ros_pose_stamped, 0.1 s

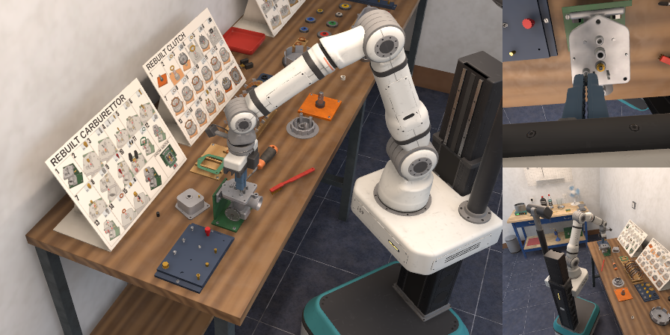R 513 -139 1004, 1 0 -100, -80 -60 0, 3. Base. Camera 1066 941 2119, -36 -66 -66, -88 47 0
pose: {position: {x: 0.5133, y: -0.1391, z: 1.0035}, orientation: {x: -0.895, y: 0.445, z: -0.003, w: 0.001}}
gripper: {position: 0.0029}
base: {forward: 0.0000, left: 0.0000, turn_left: 0.000}

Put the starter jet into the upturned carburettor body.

pose: {position: {x: 0.5134, y: -0.1391, z: 0.9983}, orientation: {x: -0.895, y: 0.445, z: -0.003, w: 0.001}}
gripper: {position: 0.0001}
base: {forward: 0.0001, left: 0.0000, turn_left: 0.000}
